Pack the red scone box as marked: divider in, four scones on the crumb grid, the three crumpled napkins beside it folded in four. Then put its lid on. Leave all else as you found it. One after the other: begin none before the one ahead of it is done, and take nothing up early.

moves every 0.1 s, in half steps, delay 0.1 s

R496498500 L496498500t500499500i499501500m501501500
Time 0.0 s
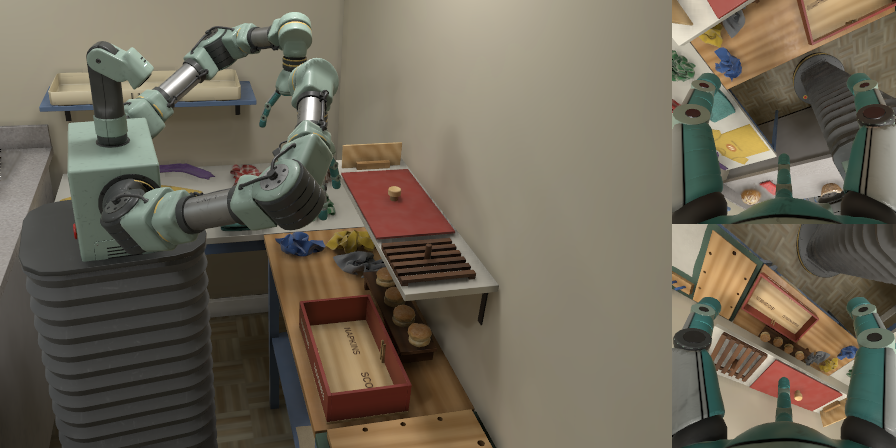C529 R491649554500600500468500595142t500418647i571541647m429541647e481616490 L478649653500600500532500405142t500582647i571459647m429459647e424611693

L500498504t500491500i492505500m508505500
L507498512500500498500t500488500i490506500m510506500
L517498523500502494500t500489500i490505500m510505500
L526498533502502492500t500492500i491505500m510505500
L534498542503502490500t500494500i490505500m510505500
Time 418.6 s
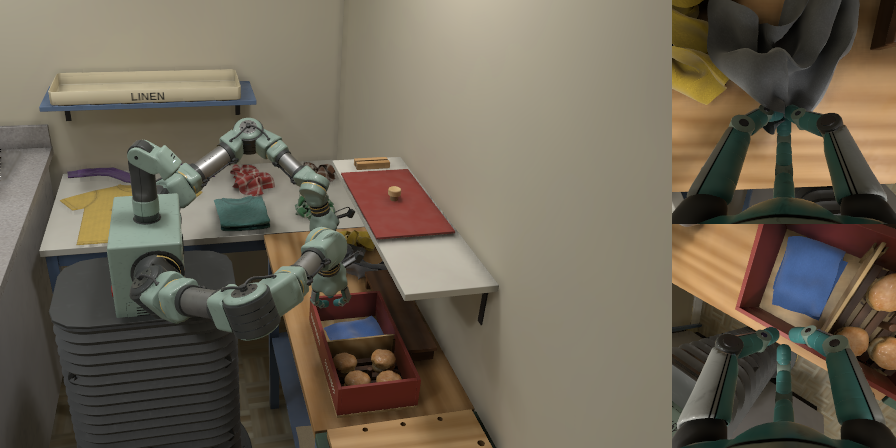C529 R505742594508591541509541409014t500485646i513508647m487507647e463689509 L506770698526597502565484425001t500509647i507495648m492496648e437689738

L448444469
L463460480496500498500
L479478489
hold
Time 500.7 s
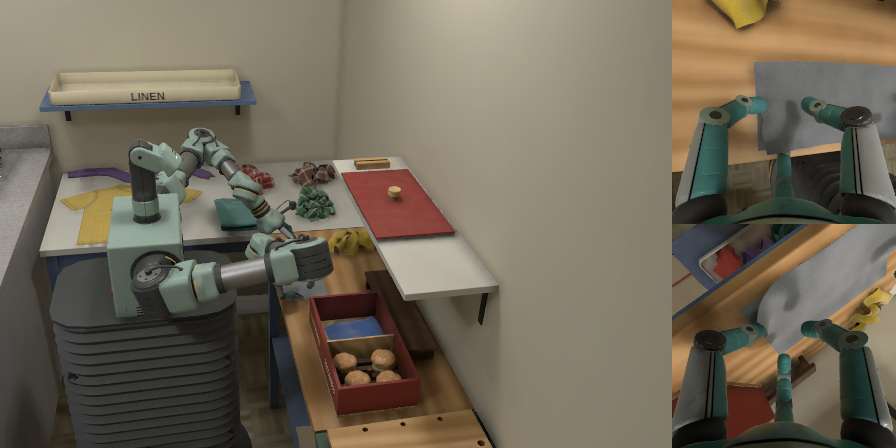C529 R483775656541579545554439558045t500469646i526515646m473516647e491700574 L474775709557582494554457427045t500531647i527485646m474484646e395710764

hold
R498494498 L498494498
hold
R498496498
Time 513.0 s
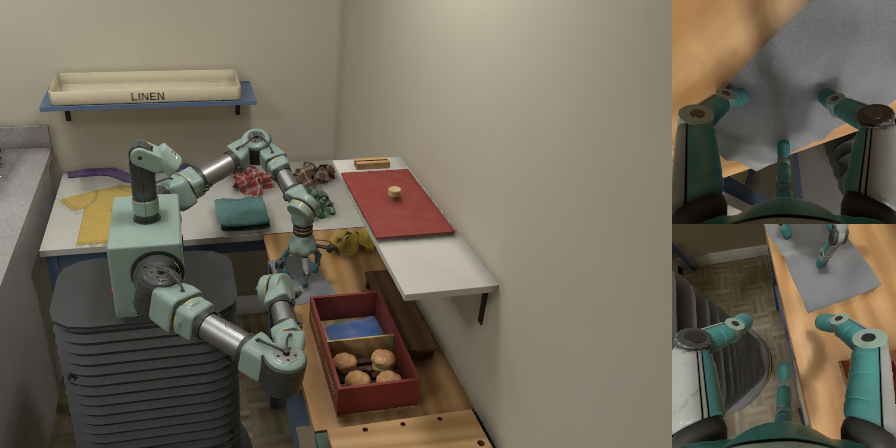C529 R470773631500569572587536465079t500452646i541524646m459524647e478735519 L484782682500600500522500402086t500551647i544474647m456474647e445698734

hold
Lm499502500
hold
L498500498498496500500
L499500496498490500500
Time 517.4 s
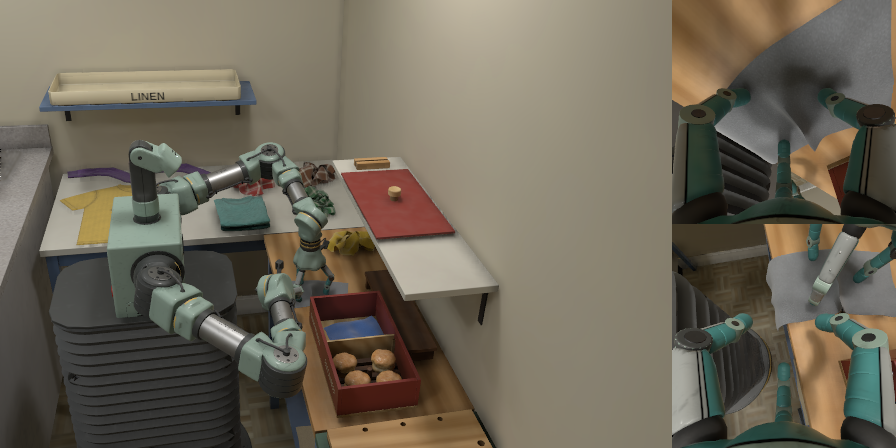C529 R470773631500569572587536465079t500452646i541524646m459524647e478735519 L490782662499600500600501498085t500551647i543475647m456475647e456703720

R496504501 L498450502498500498500m501500500
R493506503 L492444508491500494500
R495508503 L481448518482502490500i500501500
R495508503 L468460532472504487500
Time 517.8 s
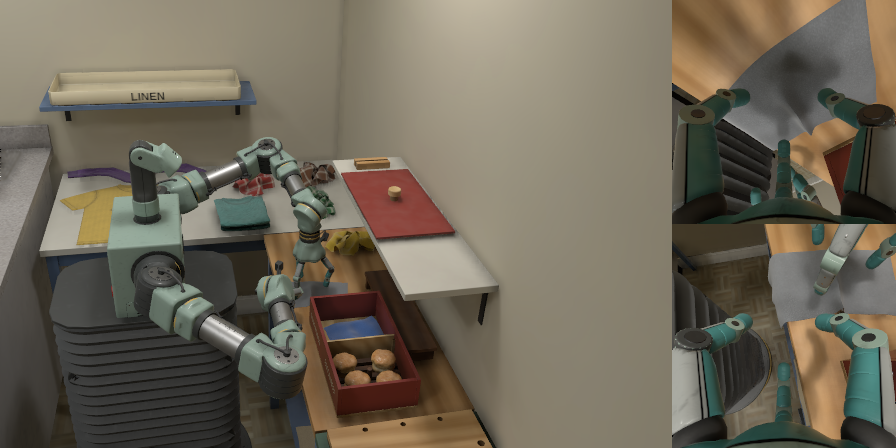C529 R470775631500569572587536466079t500452646i541524646m459524647e478736520 L489773663502600496600498498085t500551647i543474647m456475647e452699724

R495508503 L457466544469504485500
R495508503 L447472552469504485500
R495508503 L440476554471504485500
R495508503 L439484552471504485500
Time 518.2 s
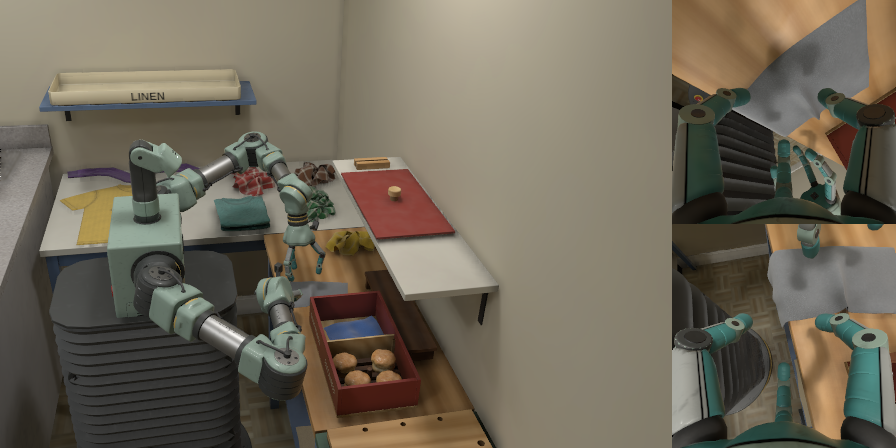C529 R470776631500569572587536465079t500452646i541524646m459524647e478737520 L483769669510597480599489496085t500551647i544475647m456475647e442701738

R496510501 L440490546469504485500e390540586
R496510501 L443500542469504485500
R496510501 L444508538467504484500
R496508501 L447518535467504484500
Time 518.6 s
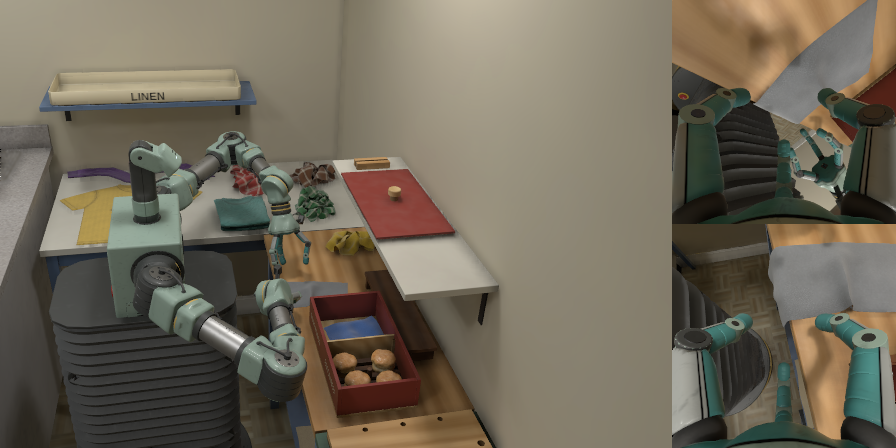C529 R469779632500569572587536465079t500452646i541524646m459524647e478739520 L472768677519590460598478497085t500551647i544475647m456475647e418710757

R496508501 L448526531467504484500
R496508501 L450534523469504485500
R496510501 L452540514469504485500
R496508501 L456544504474502486500
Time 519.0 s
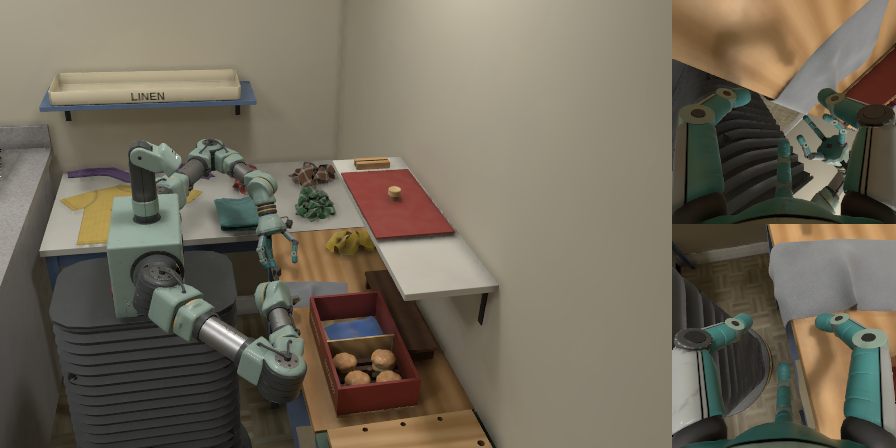C529 R469780632500570572587535465079t500452646i541524646m459524647e478740520 L464773682525578443595469500085t500551647i544475647m456475647e399721764

R496508499 L464548498480500489500
R496506499 L473544494487500493500
L481536494491500496500
R498502500 L489522495
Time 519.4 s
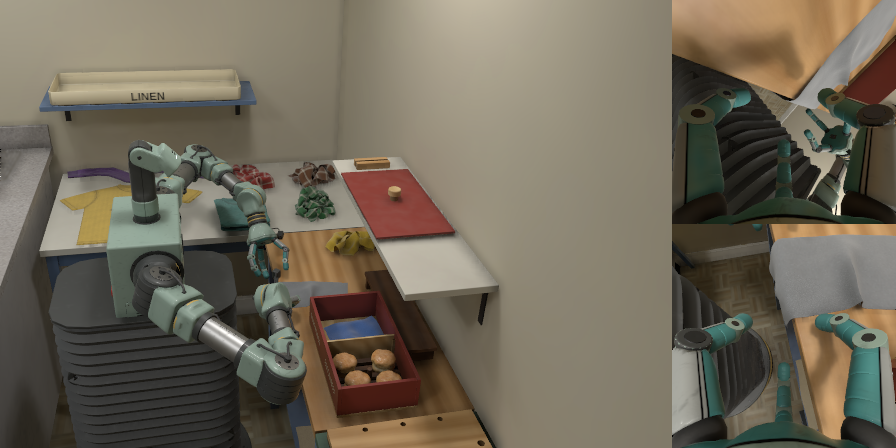C529 R468782632500570572587536465079t500452646i541524646m459524647e477741520 L459781681529570435593464503085t500551647i544475647m456475647e391726766

L493510496496500499500
hold
hold
hold
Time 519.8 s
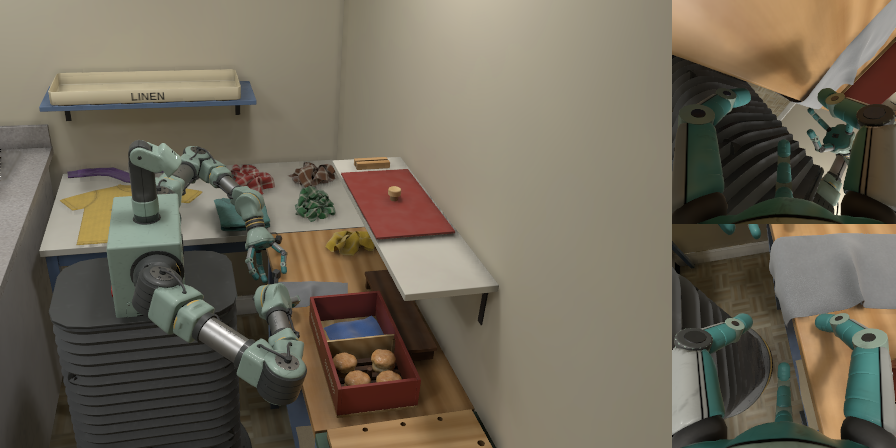C529 R468782633500570572587536465079t500452646i541524646m459524647e477742521 L458782681529569434593464504085t500551647i544475647m456475647e390727766

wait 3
R498496498 L500498498
hold
hold
L498496498
hold
hold
R498498500502502500500
R499498504502504500500
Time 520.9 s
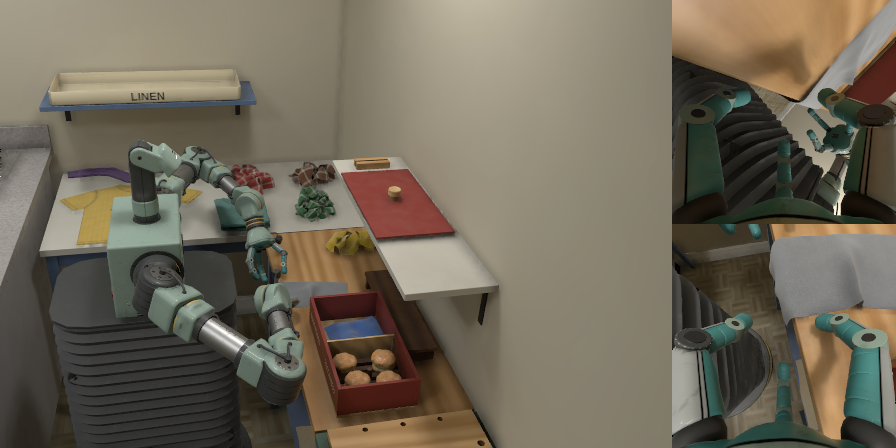C529 R468782632500570572587535465079t500452646i541524646m459524647e477741520 L458782681529569434593464504085t500551647i544475647m456475647e390727766

R500500508504506499500
R503500513506508499500
R506502518508512500500
R510502521510514500500
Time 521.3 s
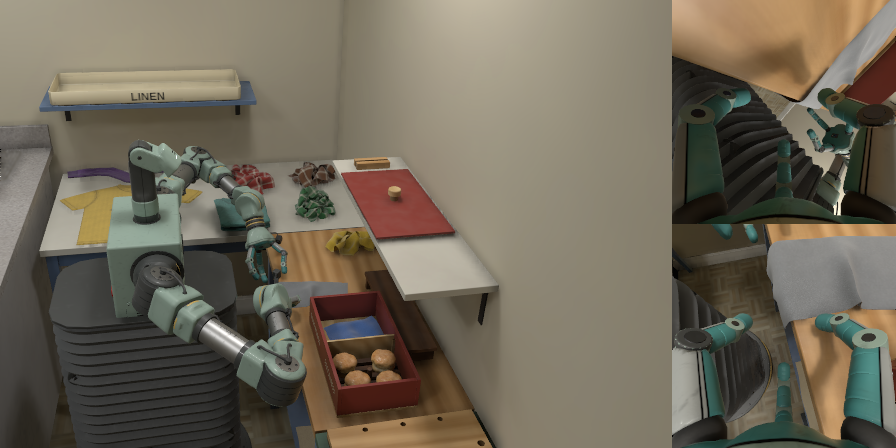C529 R469782634502568573586536464079t500452646i541524646m459524647e477743521 L458782681529569434593464504085t500551647i544475647m456475647e390727766

R511504523511514498500
R515504524511514498500e499528514
R515506524509512498500
R517508522508512500500
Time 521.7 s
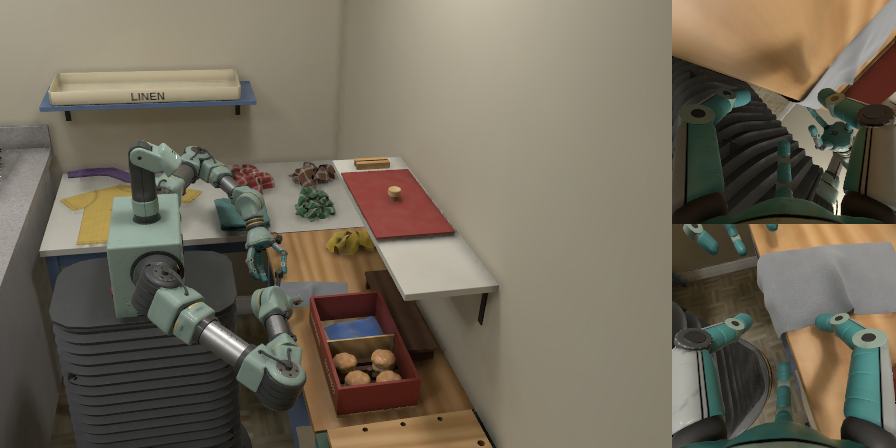C529 R472783638509563577582538458079t500452646i541524646m459524647e477749524 L458782681529569434593464504085t500551647i544475647m456475647e390727766

R514508522506510499500
R509504523
R504500519
R498498516
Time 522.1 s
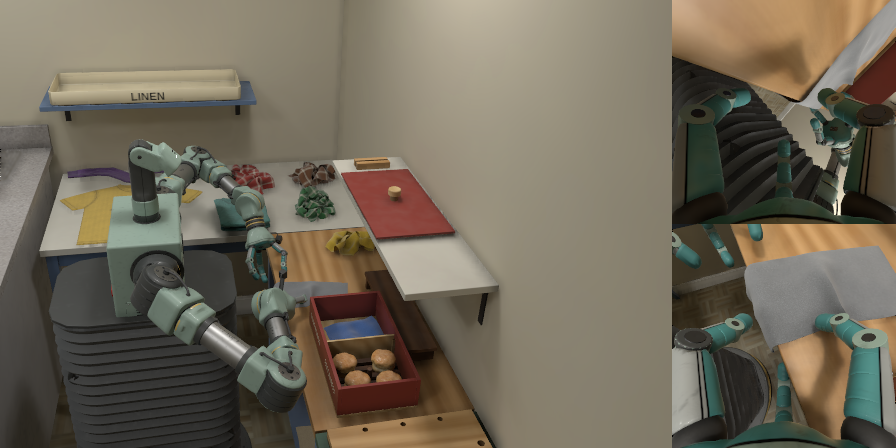C529 R474784642513561578580540455079t500452646i541524646m459524647e478753528 L458782681529569434593464504085t500551647i544475647m456475647e390727766

hold
R497498503
hold
hold
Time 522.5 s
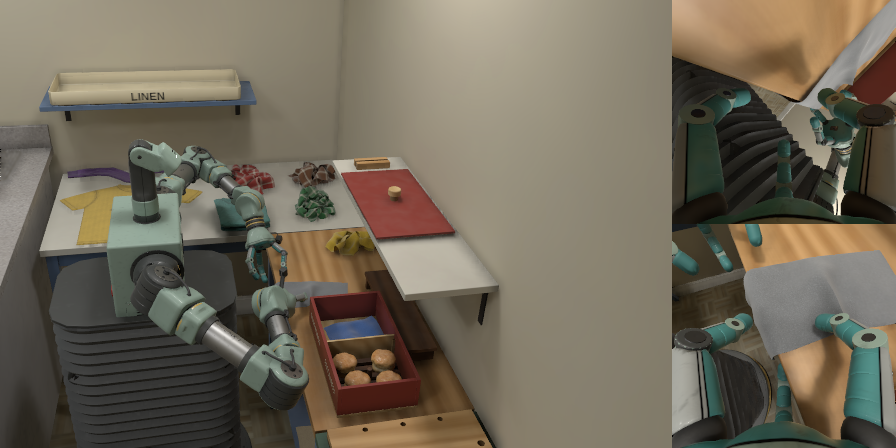C529 R474784644514561578580540455079t500452646i541524646m459524647e478754529 L458782681529569434593464504085t500551647i544475647m456475647e390727766

R498498502
R497498505
R497498512
R496498516
R496498518
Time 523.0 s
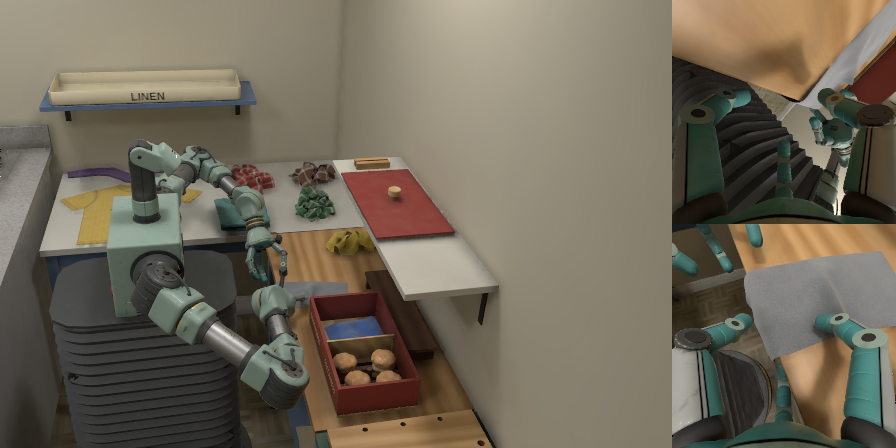C529 R474785645514561578580540455079t500452646i541524646m459524647e479754530 L458782681529569434593464504085t500551647i544475647m456475647e390727766

R494498519
R491496521
R489496520
R490496518
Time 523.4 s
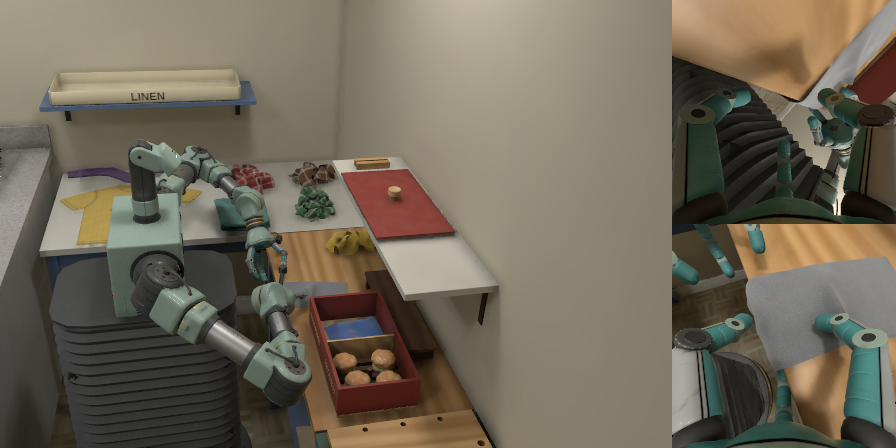C529 R473785649514561578580540455079t500452646i541524646m459524647e480756536 L458782681529569434593464504085t500551647i544475647m456475647e390727766

R490496516
R491496512
R494496509
hold
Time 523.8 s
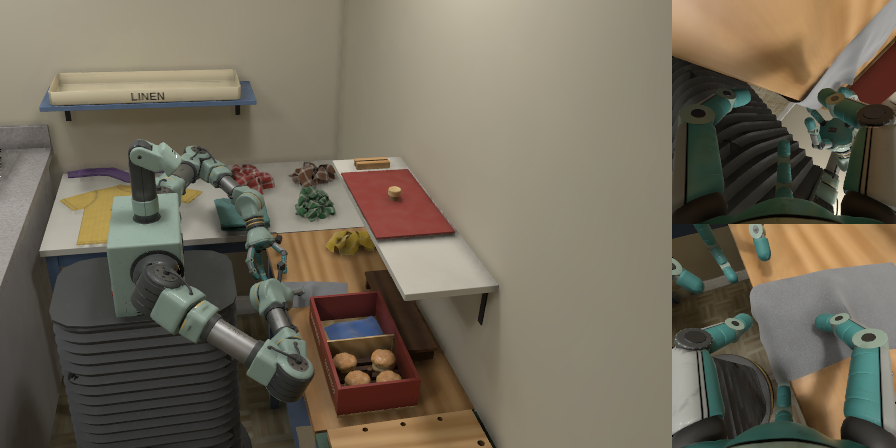C529 R472784652514561578580540455079t500452646i541524646m459524647e481756539 L458782681529569434593464504085t500551647i544475647m456475647e390727766

hold
hold
R493498496t500504500i496498500m504498500
R489498495t500512500i490494500m510494500
R485496494500498500500t500512500i490494500m510494500
